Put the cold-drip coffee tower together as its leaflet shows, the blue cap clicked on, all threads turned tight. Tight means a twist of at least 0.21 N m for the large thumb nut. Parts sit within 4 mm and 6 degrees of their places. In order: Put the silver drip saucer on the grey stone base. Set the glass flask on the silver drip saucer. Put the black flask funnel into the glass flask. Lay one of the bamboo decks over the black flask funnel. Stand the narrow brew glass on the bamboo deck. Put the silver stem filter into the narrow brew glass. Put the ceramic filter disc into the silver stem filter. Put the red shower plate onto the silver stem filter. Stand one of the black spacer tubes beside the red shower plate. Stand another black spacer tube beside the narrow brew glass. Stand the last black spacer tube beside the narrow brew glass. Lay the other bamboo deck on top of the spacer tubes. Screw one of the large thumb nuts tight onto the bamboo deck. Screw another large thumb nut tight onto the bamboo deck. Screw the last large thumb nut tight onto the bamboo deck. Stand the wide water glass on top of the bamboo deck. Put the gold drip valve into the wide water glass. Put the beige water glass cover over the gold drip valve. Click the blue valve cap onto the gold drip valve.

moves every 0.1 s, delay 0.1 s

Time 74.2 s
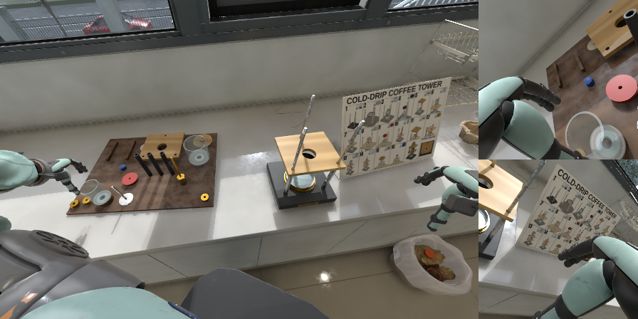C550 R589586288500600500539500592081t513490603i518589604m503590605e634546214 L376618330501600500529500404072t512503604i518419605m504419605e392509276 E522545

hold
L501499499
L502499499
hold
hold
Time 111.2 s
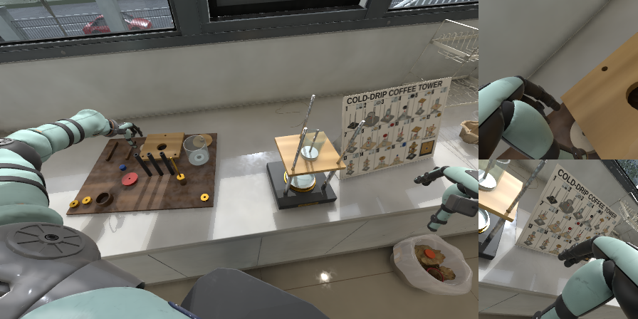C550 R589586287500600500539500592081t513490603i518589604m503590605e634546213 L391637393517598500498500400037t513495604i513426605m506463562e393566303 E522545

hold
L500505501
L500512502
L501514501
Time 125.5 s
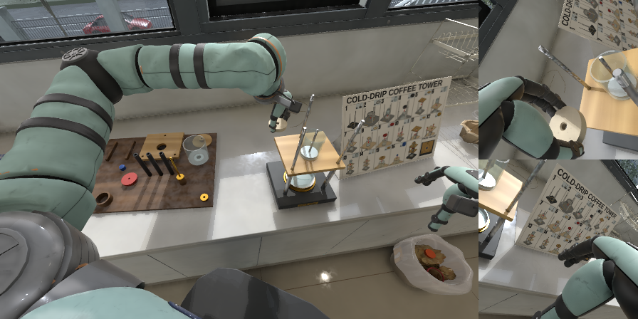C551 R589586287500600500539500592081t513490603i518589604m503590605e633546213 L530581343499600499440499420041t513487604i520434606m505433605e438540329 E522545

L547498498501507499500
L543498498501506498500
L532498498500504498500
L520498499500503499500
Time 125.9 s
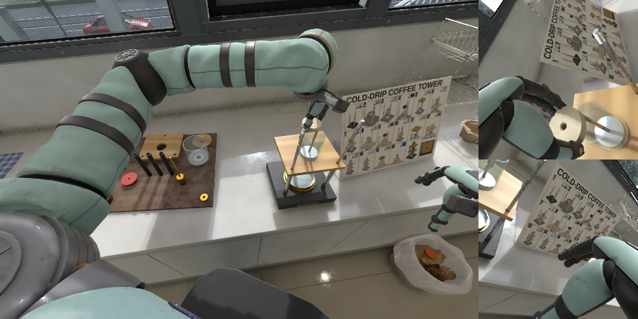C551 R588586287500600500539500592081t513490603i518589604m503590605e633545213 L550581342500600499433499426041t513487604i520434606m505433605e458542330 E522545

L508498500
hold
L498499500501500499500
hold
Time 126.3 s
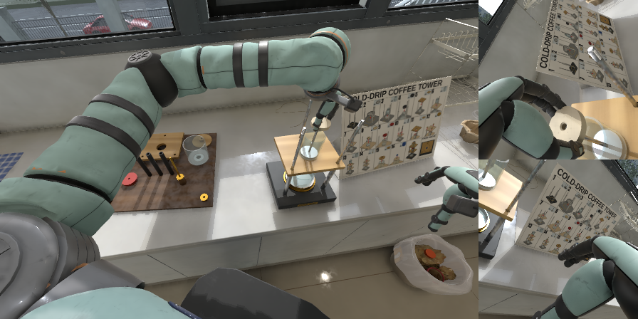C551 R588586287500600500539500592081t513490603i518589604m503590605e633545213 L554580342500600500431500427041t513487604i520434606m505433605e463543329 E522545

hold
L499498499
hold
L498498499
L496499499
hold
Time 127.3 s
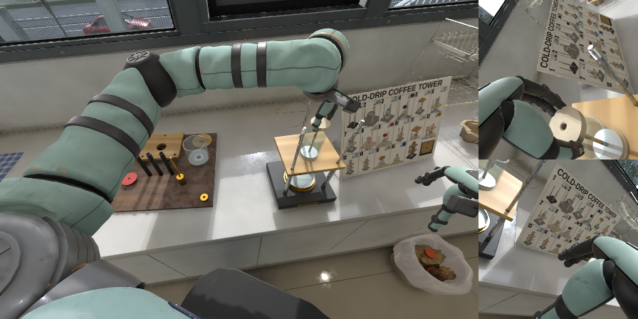C551 R589586287500600500539500592081t513490603i518589604m503590605e633545213 L553580342500600500431500427041t513487604i520434606m505433605e462543329 E522545

L498506498
L498506498
L498506499
L498505499
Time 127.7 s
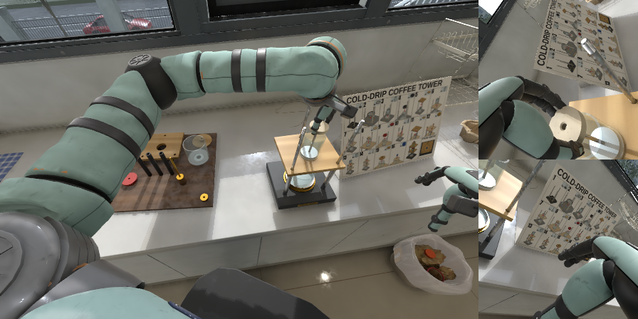C551 R589586287500600500539500592081t513490603i518589604m503590605e633545213 L553583341500600500431500427041t513487604i520434606m505433605e462544329 E522545

L498504499
hold
hold
hold
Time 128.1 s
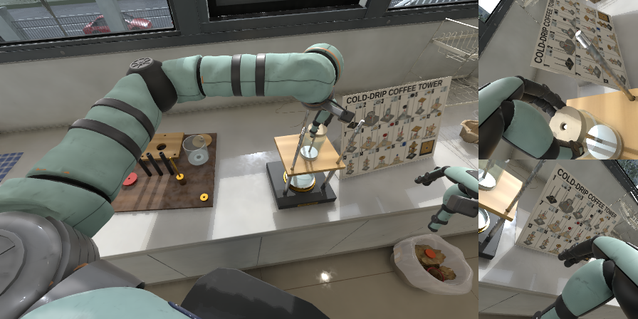C551 R589586287500600500539500592081t513490603i518589604m503590605e633545213 L553585341500600500431500427041t513487604i520434606m505433605e462545330 E522545

L499501500
L499503500
L499504499
L499505499
L499504499
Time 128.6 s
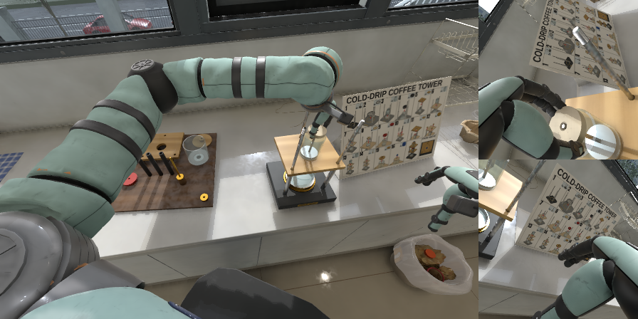C551 R589586287500600500539500592081t513490603i518589604m503590605e633545213 L553587341500600500431500427041t513487604i520434606m505433605e462546330 E522545

L499503499
hold
L498500499
hold
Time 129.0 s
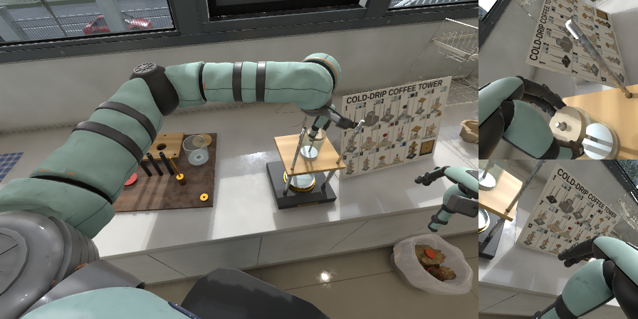C551 R589586287500600500539500592081t513490603i518589604m503590605e633545213 L553589341500600500431500427041t513487604i520434606m505433605e462548330 E522545

hold
Lt502485498i499508499m500508498
Lt501495500i500503500m500503500
Lt500501500i500499500m500499500
Li500498500m500498500
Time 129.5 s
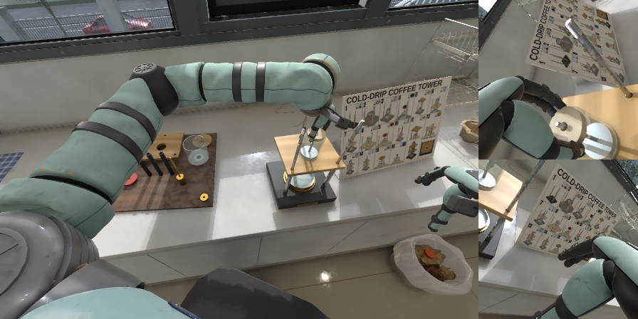C551 R589586287500600500539500592081t513490603i518589604m503590605e633546213 L553589341500600500431500427043t513488605i520433606m505433605e462548330 E522545

Lt500501500i500498500m500497500
Lt500501500i500497500m500497500
Lt500506500i500495500m500494500
Lt500507500i500494500m500494500
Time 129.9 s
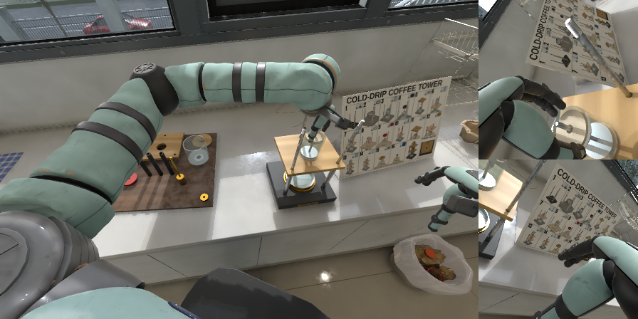C551 R589586287500600500539500592081t513490603i518589604m503590605e633546213 L553589341500600500431500427047t513490605i520430606m505430605e462548330 E522545

Lm500496500
Lt500503500
hold
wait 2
L499489500t500506500i499493500m500493500
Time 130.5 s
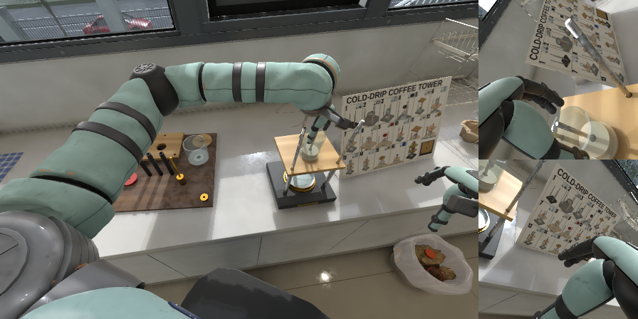C551 R589586287500600500539500592081t513490603i518589604m503590605e633545213 L553589341500600500431500427059t513497605i521425606m505425605e462548330 E522545

L498480500
L492481499500502500500
L485487499500506500500
L472493500500510500500
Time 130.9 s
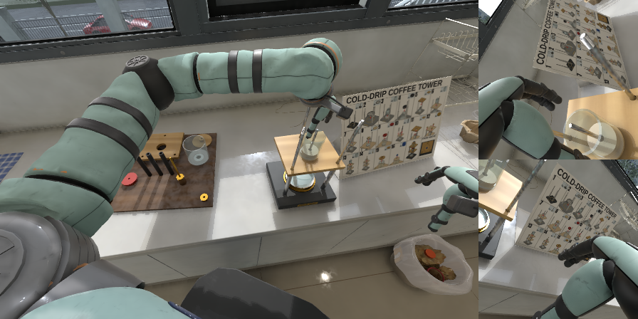C551 R588586287499600500539500592081t513490603i518589604m503590605e633545213 L551583341500600500430500429071t513502605i520419606m505419605e460545330 E522545

L460497501500514500500
L454499502500517500500
L452499502500519500500
L452498501499519500500
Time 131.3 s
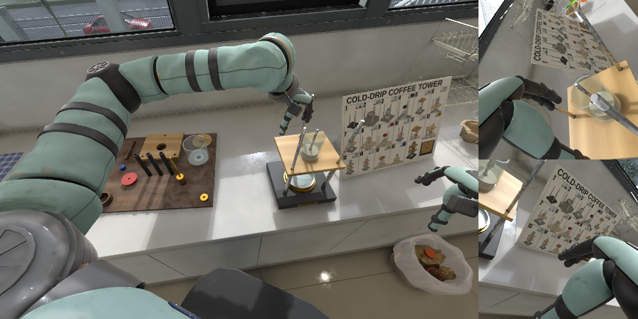C551 R589586287499600500539500592081t513490603i518589604m503590605e633546213 L535582342501600501415501447072t513503605i520418606m505418605e443547330 E522545

L452498500499518501500
L452499500499518501500
L452499501499519500500
L452499501499519500500
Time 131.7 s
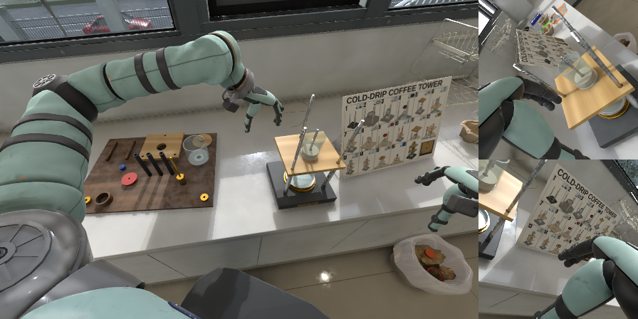C551 R589586287499600500539500592081t513490603i518589604m503590605e633546213 L514582343501600501404501472072t513503605i520418606m505418605e422549325 E522545

L452499502499518501500
L452499502499518501500
L452499501500519500500
L452499501500519500500
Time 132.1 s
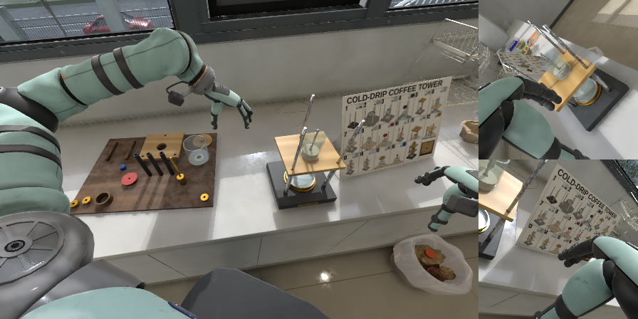C551 R589586287500600500539500592081t513490603i518589604m503590605e633546213 L493582345501600500400501500072t513503605i520418606m505418605e406549317 E522545

L452499501499518501500
L450500501499516501500
L447502501500513501500
L446504501500508501500
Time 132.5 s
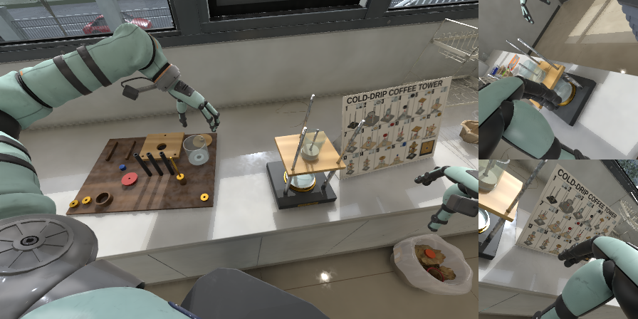C551 R589586287500600500539500592081t513490603i518589604m503590605e633546213 L471582346501600500403501526072t513503605i520418606m505418605e396547308 E522545

L446506501
L450507501499496501500
L454508501499492501500
L461508500499490501500e490489479
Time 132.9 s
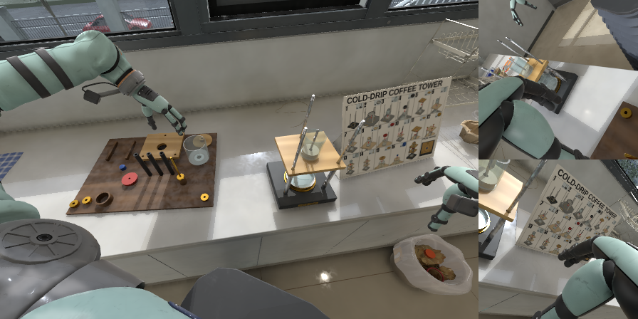C551 R589585287500600500539500592081t513490603i518589604m503590605e634546213 L449585347501600500403501526072t513503605i520418606m505418605e388540297 E522545

L469508500500489501500e491499483
L474507500500489501500e492500484
L475507499500488501500e491506485
L474508498500485501500e486519481
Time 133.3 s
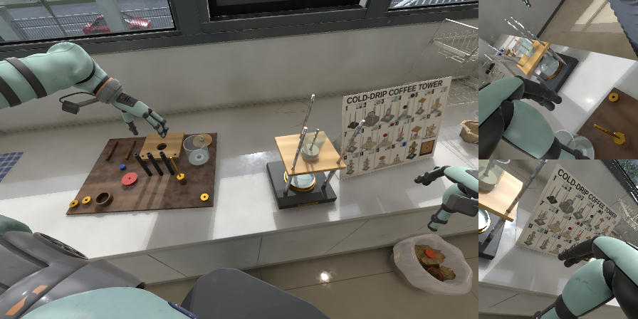C551 R589586287500600500539500592081t513490603i518589604m503590605e634546213 L436589348501600500400501510072t513503605i520418606m505418605e384536288 E522545

L472509498500482500500e485526480
L473508499500482500500
L476508499500482501500
L479508500500482501500
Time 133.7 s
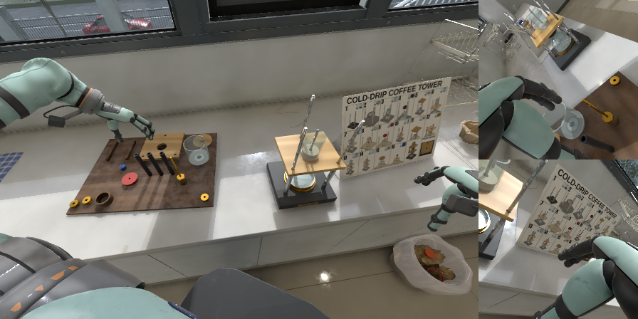C550 R589586287500600500539500592081t513490603i518589604m503590605e634546213 L424594349501600500401501483072t513503605i520418606m505418605e378546280 E522545

L480508500500482500500
L481508499500482500500
L481508499500482501500
L481508500500482501500
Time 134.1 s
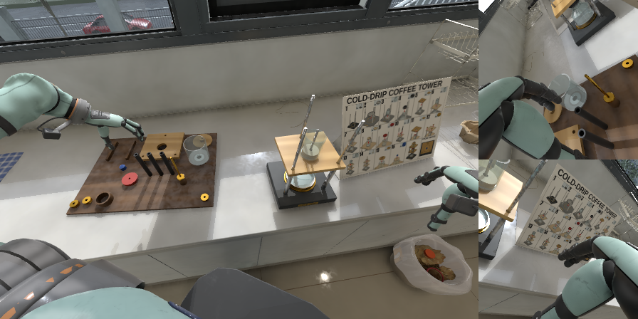C550 R589586288500600500539500592081t513490603i518589604m503590605e634546213 L414598349501600500410500456072t513503605i520418606m505418605e374552272 E522545

L481508500500481500500
L480508499500481500500
L480508499500482500500
L481510500501482501500e498499489
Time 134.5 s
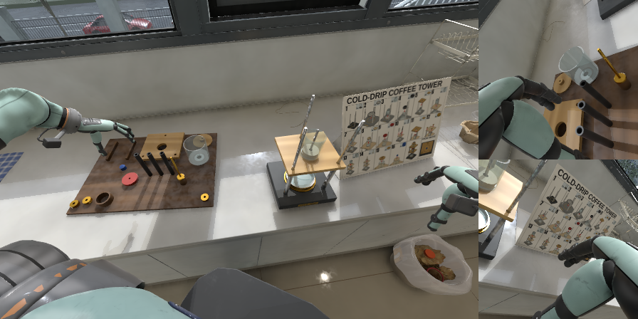C550 R589586288500600500539500592081t513490603i518589604m503590605e634546213 L406602349501600499424500435072t513503605i520418606m505418605e372555265 E522545

L481513500501482501500e498498489
L481517499500482500500
L481523499500483500500
L483534499500485501500
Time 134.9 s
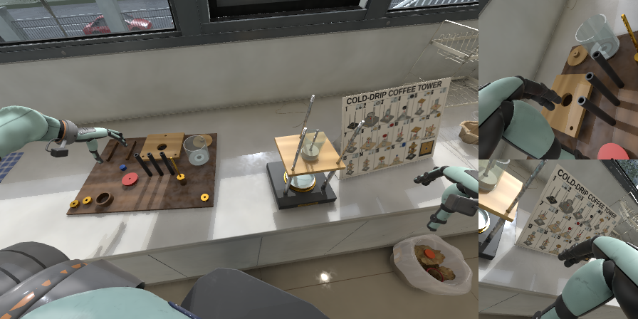C550 R589586288500600500539500592081t513490603i518589604m503590605e634546214 L397610350501600500448500415072t513503605i520418606m505418605e371555261 E522545

L488542500500488501500
L494545500
L499541499501499500500
L500530498
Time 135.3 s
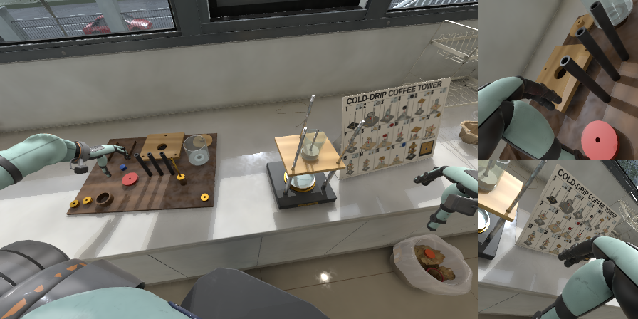C550 R589586288500600500539500592081t513490603i518589604m503590605e634546214 L392629350500600499460500408072t513503605i520418606m505418605e372561261 E522545

L501517498
L501506499
hold
hold
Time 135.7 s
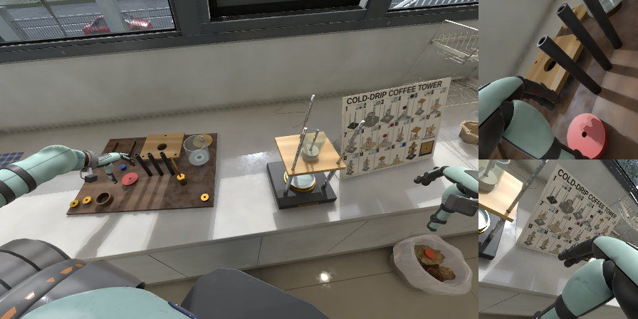C550 R589586288500600500539500592081t513490603i518589604m503590605e634546214 L392637350500600500460500408072t513503605i520418606m505418605e373567262 E522545

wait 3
L501498498
hold
L501498499
hold
hold
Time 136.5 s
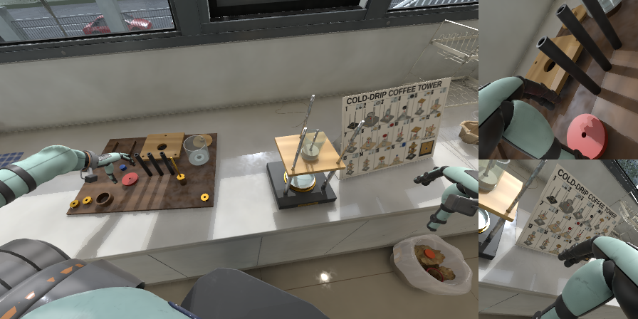C550 R589586288500600500539500592081t513490603i518589604m503590605e634546214 L392637350500600500460500408072t513503605i520418606m505418605e373567262 E522545

L500504500
L500510500
L500514500
L500514500
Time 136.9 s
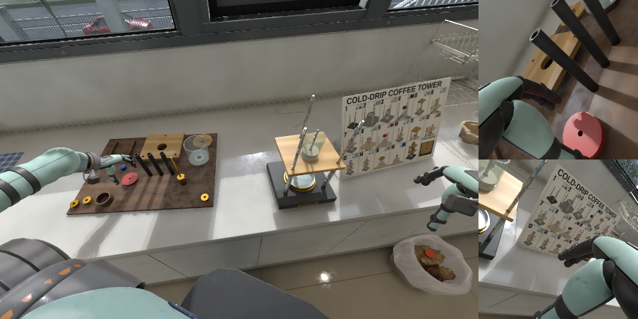C550 R589586288500600500539500592081t513490603i518589604m503590605e634546214 L392640351500600500460500408072t513503605i520418606m505418605e373569263 E522545

L500513499500499501500
L500511499
L501509499
L501507498
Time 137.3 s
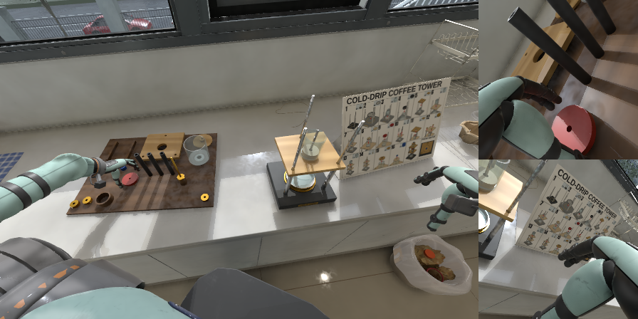C550 R589586288500600500539500592081t513490603i518589604m503590605e634546214 L392646351500600500461500408072t513503605i520418606m505418605e375574263 E522545

L500503499
L500500499
hold
hold
Lt500496500i500504500m500505500
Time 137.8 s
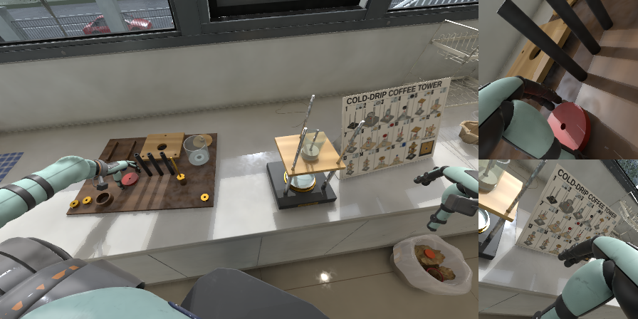C550 R589586288500600500539500592081t513490603i518589604m503590605e634546214 L392648351500600500461500408072t513503605i520418606m505418605e375575264 E522545

hold
Lm500505500
Lt499497499i501503499m500505500
Lt499496500i501503500m500505500
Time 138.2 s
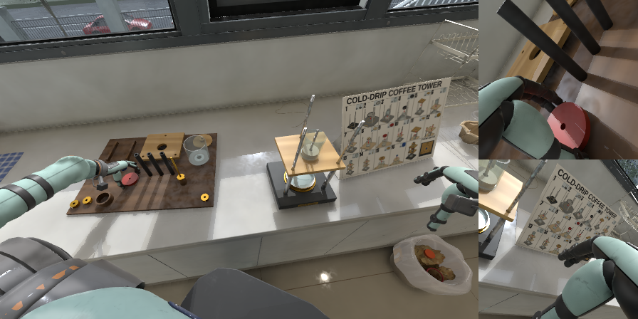C550 R589586288500600500539500592081t513490603i518589604m503590605e634546214 L392648351500600500461500408063t513499605i519423606m505423605e375575264 E522545

Lt500496500i500504500m500505500
Lt500495500i500505500m500505500
Lm500505500
Lt500501500i500504500m501500500
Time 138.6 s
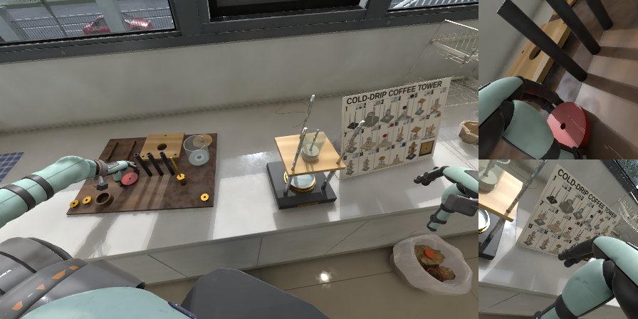C550 R589586288500600500539500592081t513490603i518589604m503590605e634546214 L392648351500600500461500408054t513495605i520428605m505428605e375575264 E522545

Lt500496500i500501500m500501500
Lt500486499i499505500m500505499
Lt501477497i499509499m499510498
Lt502475497i499511499m500512498
Lt502475497i499513499m500514498
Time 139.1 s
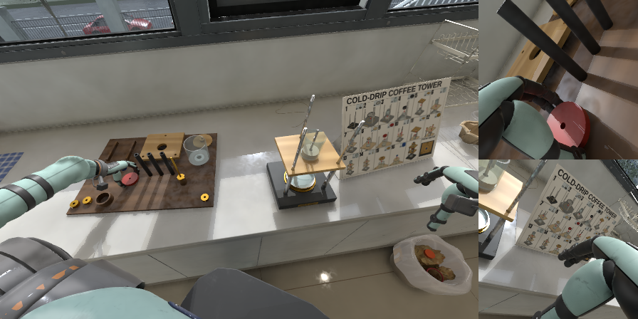C550 R589586288500600500539500592081t513490603i518589604m503590605e634546214 L392648351500600500461500408052t513493604i520429605m505429605e375575264 E522545

Li499514499
hold
Lt502475496i499513499m500513497
Le502508497
Le507525491
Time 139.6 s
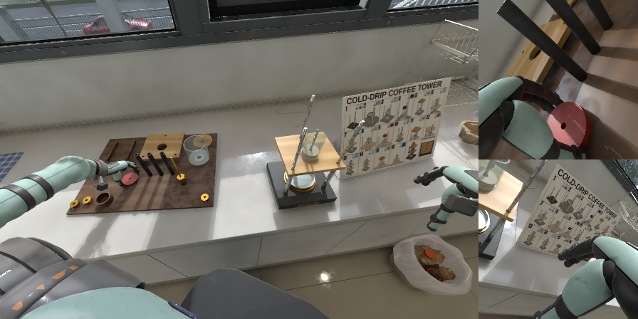C550 R589586288500600500539500592081t513490603i518589604m503590605e634546214 L392648351500600500461500408051t513493605i520430605m505430605e375575264 E522545

Le513538488
L500498500e518543490
Le522543493
Le526542497
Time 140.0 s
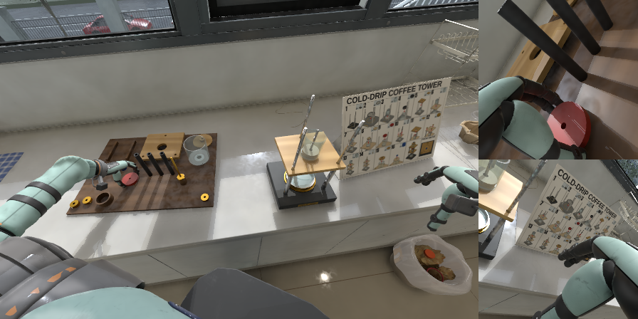C550 R589586288500600500539500592081t513490603i518589604m503590605e634546214 L392648351500600500461500408051t513493605i520430605m505430605e380590259 E522545

L501494499e522531500
L501485499e508510500
L500473499e495492500
L500461499
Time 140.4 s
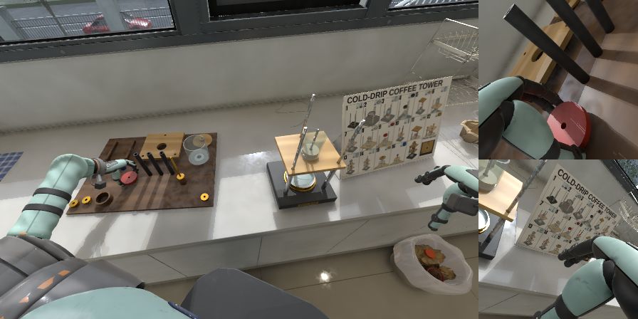C551 R589585288500600500539500592081t513490603i518589604m503590605e634546213 L392646350500600500461500408051t513493605i520430605m505430605e388602258 E522545

L501454499500501500500
L504450500500503500500
L510449502500506500500
L517450504500510499500e488474514
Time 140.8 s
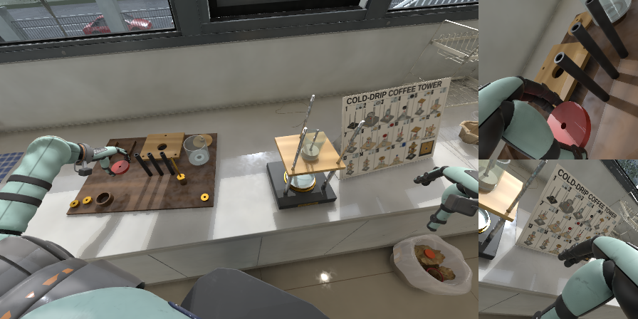C550 R589586288500600500539500592081t513490603i518589604m503590605e634546214 L393627351499600500459500409051t513493605i520430605m505430605e382592259 E522545

L522455505500514499500e492477518
L526461506500517500500e495479521
L528467506500518500500
L528471506500518499500
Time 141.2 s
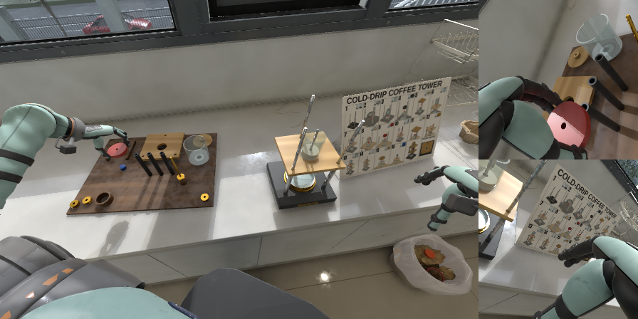C550 R589586288500600500539500592081t513490603i518589604m503590605e634546214 L402607353499600500442500419051t513493605i520430605m505430605e378581266 E522545

L528473506500518499500
L528474506500518499500
L528474506500518499500
L528474507500518500500
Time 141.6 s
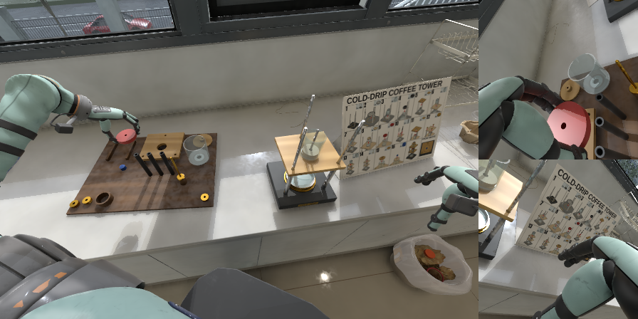C550 R589586288500600500539500592081t513490603i518589604m503590605e634546213 L415596356500600500422500438051t513493605i520430605m505430605e378573276 E522545

L529473507500518500500
L530473506500517499500
L532473506500517499500
L536473506500517500500e517485531
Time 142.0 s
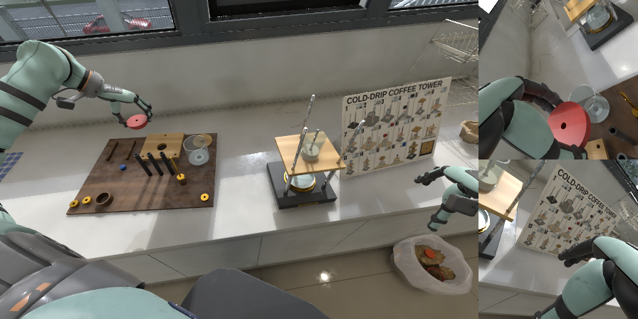C550 R589586287500600500539500592081t513490603i518589604m503590605e634546213 L427585359500600500408499461051t513493605i520430605m505430605e381563288 E522545

L541474504501516499500
L545476503501514499500
L548479501500510499500
L550483499500506499500
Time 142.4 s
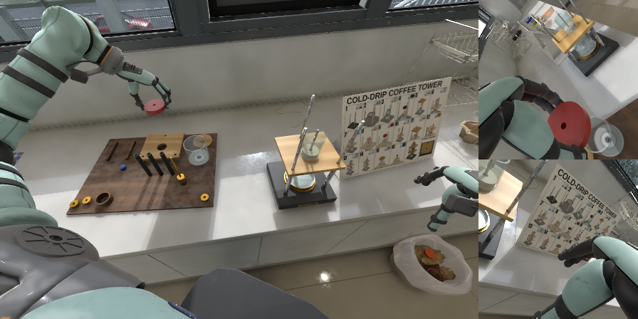C550 R589586287500600500539500592081t513490603i518589604m503590605e634546213 L445574362499600500401499485051t513493605i520430605m505430605e390557302 E522545

L551489496
L552493494501498499500
L552497492501494499500
L552501490500491499500e523509518
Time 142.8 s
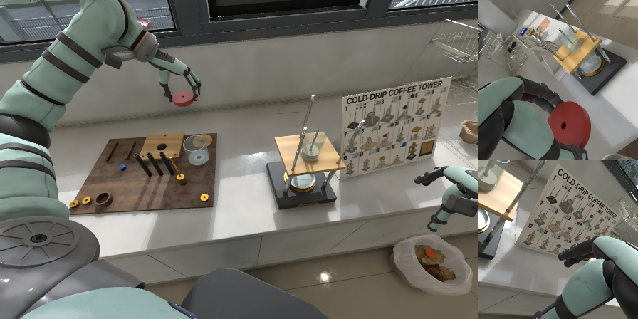C551 R589586287500600500539500592081t513490603i518589604m503590605e634546213 L467569360499600500401499489051t513493605i520430605m505430605e400557312 E522545

L552504489500489499500e524510517
L552505489501488499500e526508517
L552505489501487498500
L551506488500487498500
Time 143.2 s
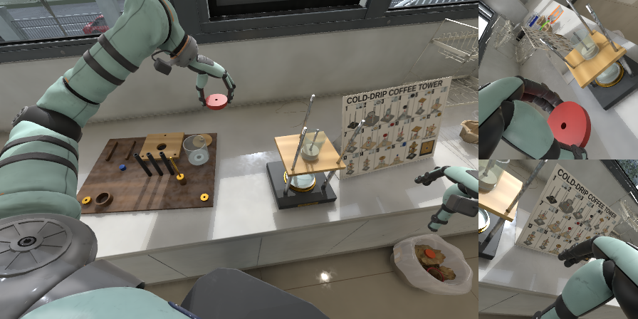C551 R589585287500600500539500592081t513490603i518589604m503590605e633546213 L490571356499600500403499474051t513493605i520430605m505430605e411559320 E522545

L551506488500487499500
L552506488501487499500
L552505488501488499500
L551505488500488498500e546502512
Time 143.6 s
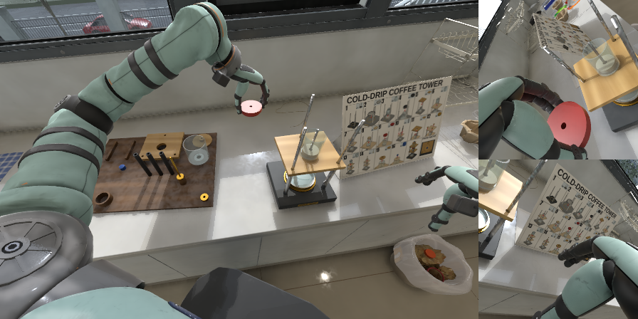C551 R589585287500600500539500592081t513490603i518589604m503590605e633545213 L512574351499600500410499456051t513493605i520430605m505430605e426558326 E522545

L551506488500487498500e548503509
L551506488501487499500e550500506
L550506488501488499500
L547505488501488498500
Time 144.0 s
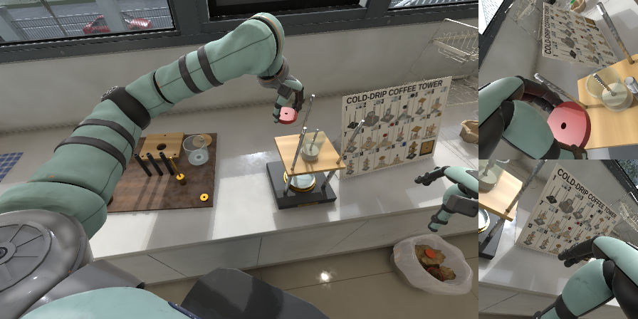C551 R589586287500600500539500592081t513490603i518589604m503590605e633546213 L532577347499600499419499441051t513493605i520430605m505430605e446557330 E522545

L540504490501490498500
L528503493500493499500
L516501495500495499500
L506500497
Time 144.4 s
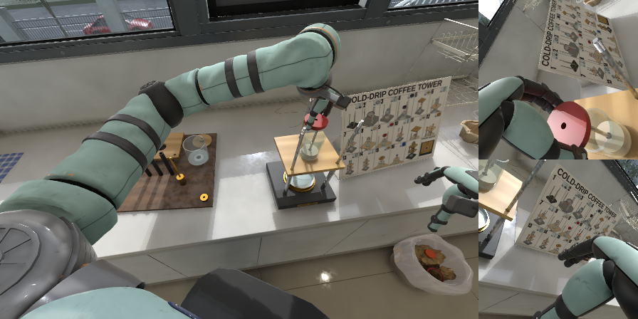C550 R588586287500600500539500592081t513490603i518589604m503590605e633546213 L551580343499600500430499429051t513493605i520430605m505430605e463555329 E522545

hold
hold
hold
hold
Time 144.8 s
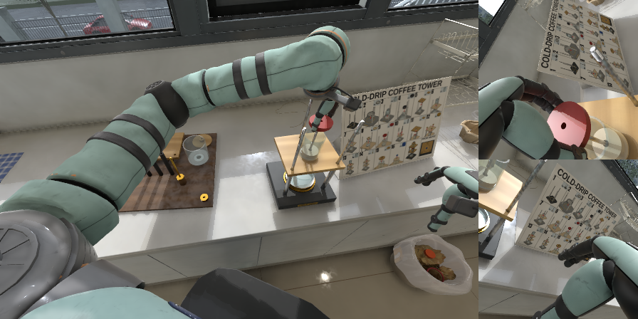C550 R589586287500600500539500592081t513490603i518589604m503590605e633546213 L554580342500600500432500427051t513493605i520430605m505430605e465555329 E522545

hold
L498499499
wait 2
L498502499
L497506499
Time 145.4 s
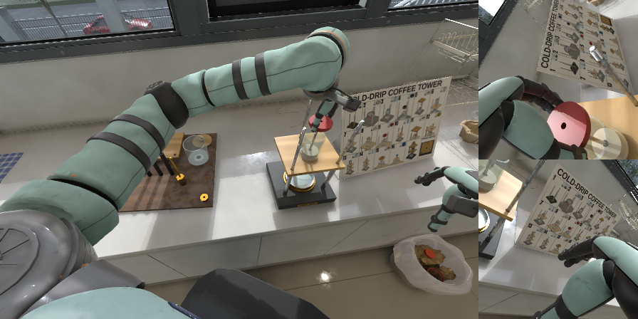C550 R589586287500600500539500592081t513490603i518589604m503590605e633546213 L553580342500600500432500427051t513493605i520430605m505430605e465556329 E522545

L497506499
L498505500
L499504500
L499503499
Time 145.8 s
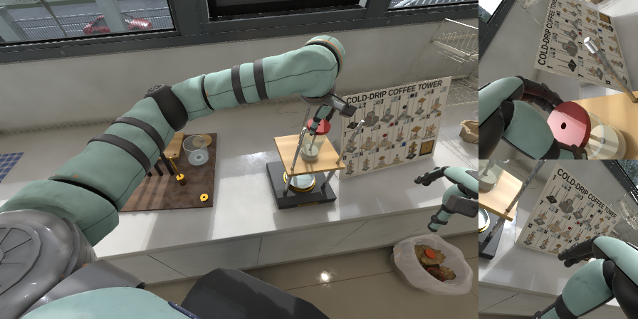C550 R589586287500600500539500592081t513490603i518589604m503590605e633546213 L553583342500600500432500427051t513493605i520430605m505430605e464558329 E522545

hold
hold
hold
L498502499500500501500
